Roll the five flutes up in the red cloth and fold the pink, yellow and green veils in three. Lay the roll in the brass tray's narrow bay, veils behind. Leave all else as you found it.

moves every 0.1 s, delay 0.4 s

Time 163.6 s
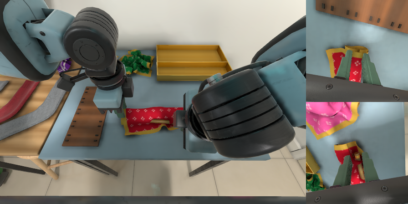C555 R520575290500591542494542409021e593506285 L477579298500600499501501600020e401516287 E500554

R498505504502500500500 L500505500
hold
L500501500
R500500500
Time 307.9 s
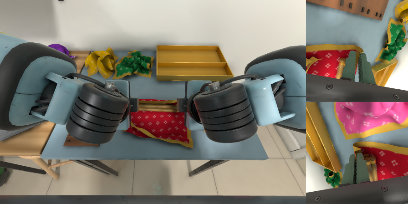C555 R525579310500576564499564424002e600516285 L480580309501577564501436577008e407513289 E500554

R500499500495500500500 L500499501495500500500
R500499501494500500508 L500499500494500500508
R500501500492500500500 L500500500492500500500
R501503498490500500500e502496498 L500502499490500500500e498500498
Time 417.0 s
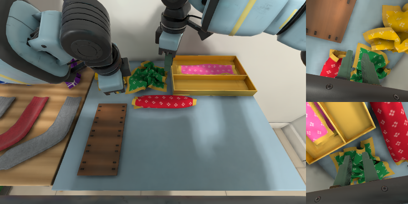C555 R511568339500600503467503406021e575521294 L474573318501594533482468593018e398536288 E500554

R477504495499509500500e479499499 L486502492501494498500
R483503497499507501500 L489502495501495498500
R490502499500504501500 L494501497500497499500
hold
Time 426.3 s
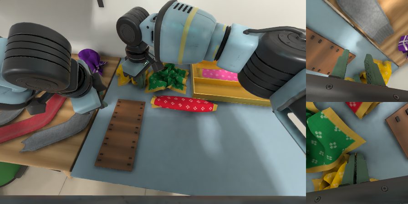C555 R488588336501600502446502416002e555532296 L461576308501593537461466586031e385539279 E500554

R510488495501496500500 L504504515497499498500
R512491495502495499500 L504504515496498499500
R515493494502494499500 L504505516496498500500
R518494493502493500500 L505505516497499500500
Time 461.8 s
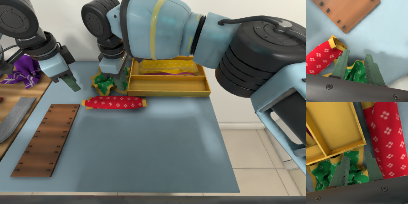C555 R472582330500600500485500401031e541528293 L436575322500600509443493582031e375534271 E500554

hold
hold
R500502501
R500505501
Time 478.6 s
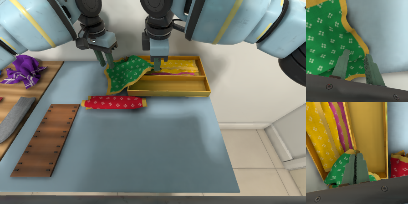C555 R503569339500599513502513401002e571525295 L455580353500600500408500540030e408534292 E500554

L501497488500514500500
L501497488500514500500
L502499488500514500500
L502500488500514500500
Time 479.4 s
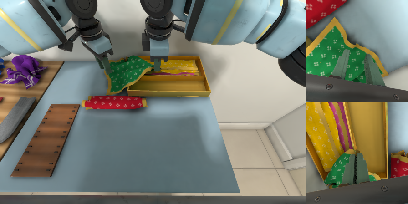C555 R503569339500599513502513401002e571525295 L456578343500600501433500574030e402533289 E500554

L502503486500515500500
L503503486500515500500
L502504487500514500500
L502505489499513500500e496499498
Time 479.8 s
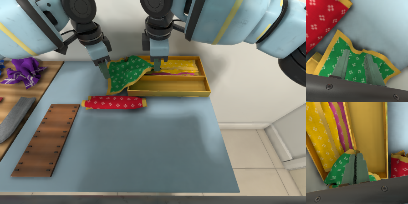C555 R503569339500599513502513401002e571525295 L457578338500600501450499587030e399533288 E500554

L501507490499511500500
L501513492500509500500
L500520494500507500500
L500514497500504500500
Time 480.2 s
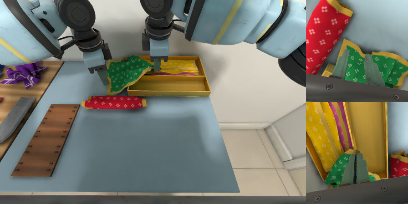C555 R503569339500599513502513401002e571525295 L458579332500600501471499596030e396535287 E500554

L500505499
hold
hold
L501503501
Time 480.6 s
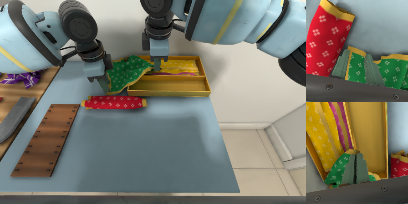C555 R503569339500599513502513401002e571525295 L458585328500600500483500599030e394536286 E500554

L502506501
L502507500
L502507500499500500500
hold
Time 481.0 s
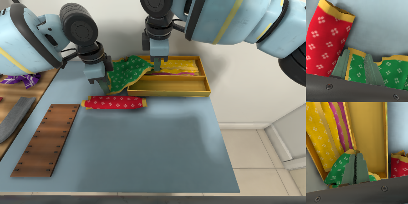C555 R503569339500599514502514401002e571525295 L458586328500600501483499599030e394537285 E500554

hold
hold
hold
L500501500
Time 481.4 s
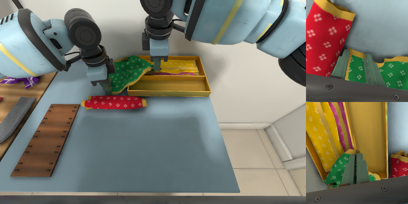C555 R503569339500599513502513401002e571525295 L459589329500600500483500599030e395539286 E500554

L500503500
L500504500
L500504500500500500493
L499504502
L499504504
hold
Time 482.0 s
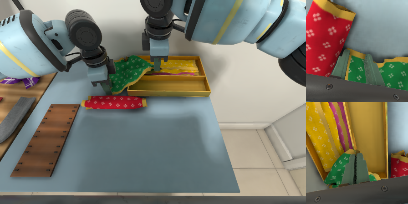C555 R503569339500599513502513401002e571525295 L459589328500600500483500599030e395539286 E500554

L499504502500501500492
L499504502
L499504503
L499504503
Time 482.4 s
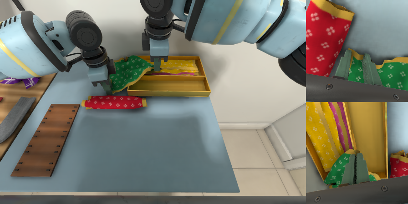C555 R503569339500599514502514401002e571525295 L459590329500600500483500599023e395539286 E500554

hold
hold
L500504501500500500492
L499503502500500500492
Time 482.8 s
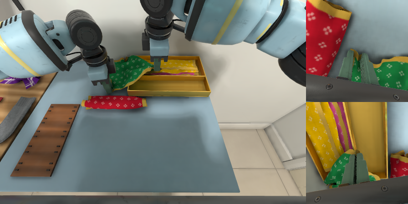C555 R503569339500599514502514401002e571525295 L459590330500600500484500599015e395539286 E500554

L499503503500500500492
hold
hold
L500503501
L500503501500500500494
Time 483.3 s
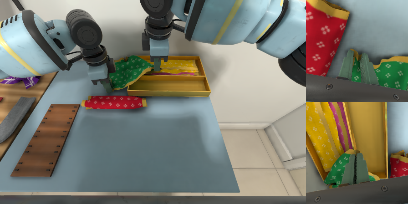C555 R503569339500599514502514401002e571525295 L458589331500600500484501599015e395539286 E500554

hold
hold
L500501500
L500500500500500501500
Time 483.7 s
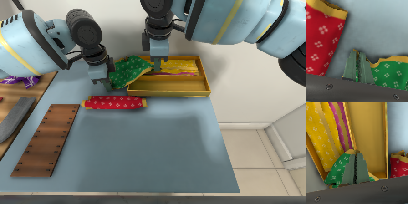C555 R503569339500599514502514401002e571525295 L458589331500600500484500599003e396539286 E500554

R501499500501500500500 L500497500501500501495
R501497500 L500492501
R502495500501500499500 L499485502502501500500
R503493500501501499500 L500479502504501500500
R504490500502501500500 L500473502506502500500
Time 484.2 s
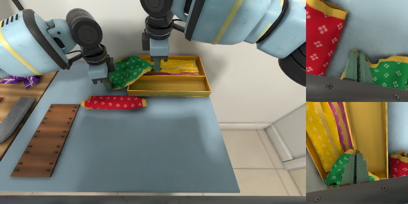C555 R503569339500599514502514401002e571525295 L458589331500600500484500599002e396539286 E500554

R505488500503501501500 L499469504508503500500
R505487501504501501500 L499469506509504500500
R504486502505501500500 L499471507509505501500
R503486502506501500500 L499473509510505501500e496484497
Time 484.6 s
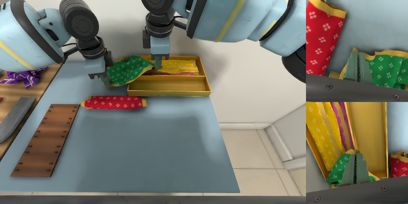C555 R504567339501599515502515401002e572524295 L458582332500600504485496599002e395537286 E500554

R503485502507501500500 L499473511511505501500
R503484502507501500500 L499473510511504501500
R503483504508500500500 L500473510510503501500
R503481505509500500500 L500473510510503501500
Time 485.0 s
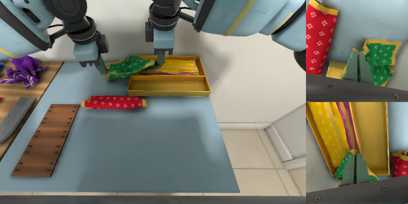C555 R506561340500598522500522402002e575521294 L458569335500598518491482598002e394531285 E500554

R503479506509500500500e506486497 L500473510511503501500
R504477507510500500500 L501473509511502501500
R504475508510500500500 L502472509510501501500
R504474507509500500500 L503473508509501500500
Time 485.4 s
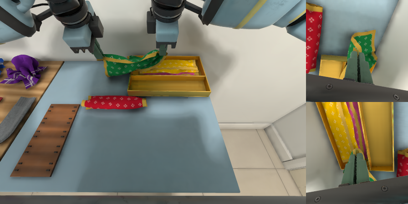C555 R507552341500594535499535406002e578516292 L458556340500594535498465594002e393524284 E500554

R505473507508500500500 L503472508508501500500
R506471507507500500500 L504470507507500500500
R507469507506500500500 L505468507506500500500e509483501
R508468507506500500500e503484494 L506468507505500500500e510481500
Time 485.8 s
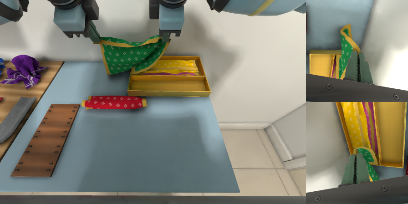C555 R509542344500588548499548412002e580511291 L458544344500588548500452588002e393520284 E500554

R508469506505500500500e503483493 L506469506504500500500
R507473504504500500500 L506474505504500500500
R505481504 L504481504503500500500
R503489503501500500500 L502490502
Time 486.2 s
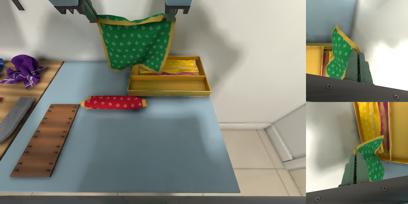C555 R511530347500584555499555416002e581507289 L460532347500583555501445583002e395514284 E500554

R501496501501500500500
L500500500
hold
hold
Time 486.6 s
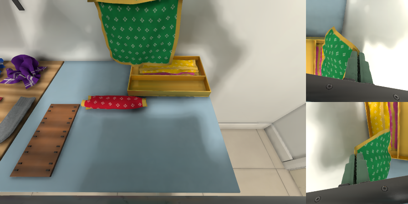C555 R514520349500581559499559419002e582501287 L462522349501581559501441581002e399509284 E500554

hold
hold
hold
hold
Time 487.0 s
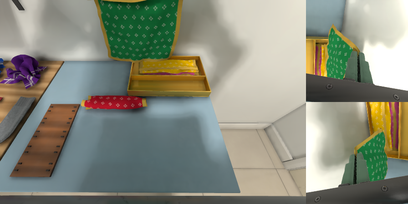C555 R514520349500581559499559419002e582501287 L462522349501581559501441581002e399508284 E500554

R506500503 L506499503
R512500506 L511499506
R518500508 L517499509
R521501510 L519499510
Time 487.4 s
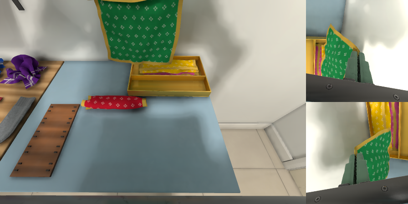C555 R514520349500581559499559419002e582501287 L462522349501581559501441581002e399508284 E500554

R522501511 L520499511
R522500511 L519499511500500500500
R521500511499501499500 L519500512
R521501511 L520501512499500500500
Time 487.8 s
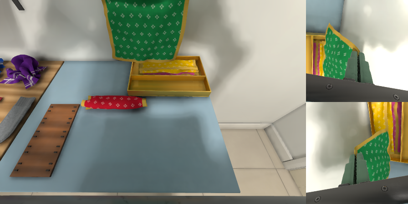C555 R521520352500581559499559419002e586502286 L469521352500581559501441581002e406507287 E500554

R521502512499500500500e510502497 L520502512
R522503513e510501497 L520503513499500500500
R521503513499500500500 L519503512
R520503512 L517503511499500500500
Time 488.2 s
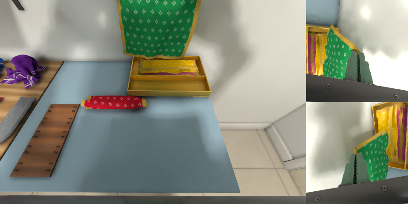C555 R529520356501581558499558419002e590504285 L476521357500581559501441581002e413507289 E500554

R516502509499500500500 L514502510
R512502507 L510502508499500500500
R507501504 L505502504
hold
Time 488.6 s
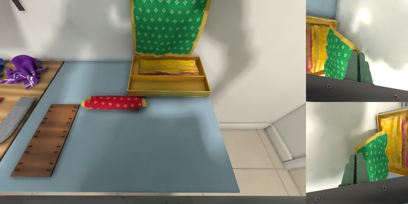C555 R538521362501582557499557418002e594505284 L485523362500582557501443582002e423506291 E500554

hold
hold
hold
hold
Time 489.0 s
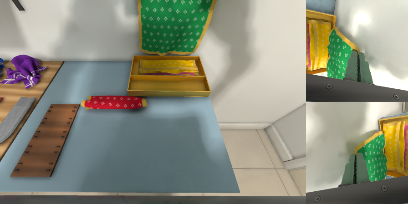C555 R543522364500583556499556417002e595506284 L489523365501583556501444583002e430506292 E500554

hold
hold
hold
hold
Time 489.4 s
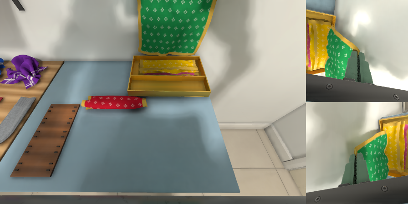C555 R543522364500583556499556417002e595506284 L489523365501583556501444583002e430506292 E500554

hold
hold
hold
hold
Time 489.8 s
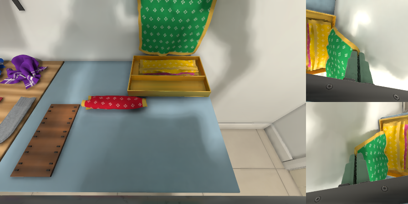C555 R543522364500583556499556417002e595506284 L489523365501583556501444583002e430506292 E500554

hold
hold
hold
hold
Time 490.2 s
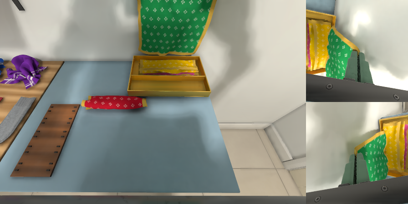C555 R543522364500583556499556417002e595506284 L489523365501583556501444583002e430506292 E500554

hold
hold
hold
R501505501499500499500 L501504501
R502510503498501499500 L502510503499499500500
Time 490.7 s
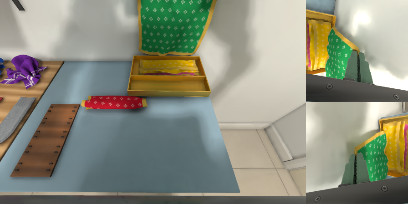C555 R543522364500583556499556417002e595506284 L489523365501583556501444583002e430506292 E500554

R502514504498501500500 L503514504
R502516504 L503515504499500500500
R501516505 L502515505500500500500
R500514505501500500500 L501514505502500500500e496505501
R500512500 L500513500
R500511494 L500511495
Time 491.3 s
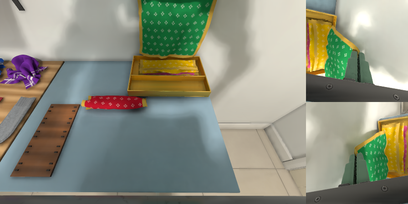C555 R543526365501584554499554416002e595509285 L490528366500584555500445584002e431509293 E500554

R500508490 L500508490499500500500
R500506487498500500500 L500505487497500500500
R500505485497500500500 L500504485497500500500
R500505485497500500500 L499505486497500500500
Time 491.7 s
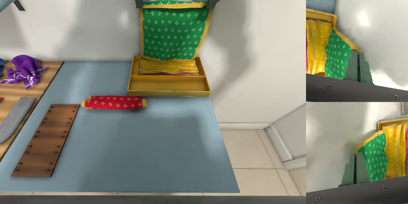C555 R544533366501583555499555417002e597512285 L490534366500583556500444583002e429512294 E500554

R500506486497500500500e506497496 L499506486497500500500
R500506486497500500500e505498497 L500506486497500500500
R500506486497500500500 L500506486497500501500
R500506486496500500500 L500506486497500501500
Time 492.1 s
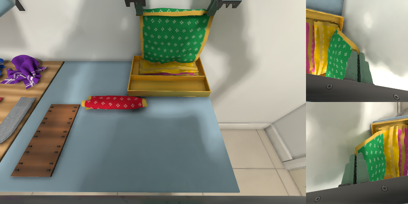C555 R543535361501584554499554416002e600513284 L490536362500584554500446584002e427512294 E500554

R500506486 L500507487497500500500
R500505488498500500500 L499506489497500500500
R500504493498500500500 L500503493
hold
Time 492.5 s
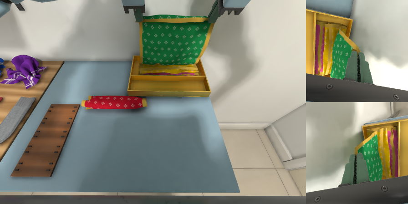C555 R543537355501587550499550413002e602513283 L490538356500586550500450586002e424513294 E500554

hold
hold
L500500500
hold
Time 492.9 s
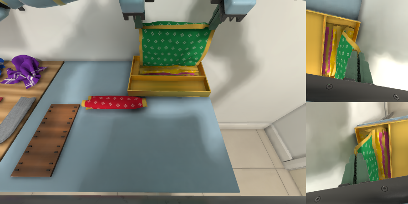C555 R543540350501588547499547412002e604514282 L490541351500588547500453588002e423515294 E500554

hold
R500503497 L500504496499500500500
R500507495499499500500 L500508492
R500510494 L500511490499500500500
R500511494 L501513490498501500500
R500511494499500500500 L500514490e495503500
